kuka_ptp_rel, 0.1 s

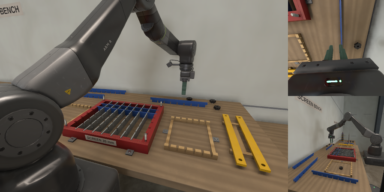R joints 17 60 50 0 70 -108, 679 -259 92, 0 0 -100, 100 2 0, 20. Torso joints 495. Base. Camera -61 -279 345, 88 30 -36, 31 -95 -2

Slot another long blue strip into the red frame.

PTP_REL {A1 0.36, A2 1.82, A3 -2.22, A4 0.00, A5 0.39, A6 -0.36}
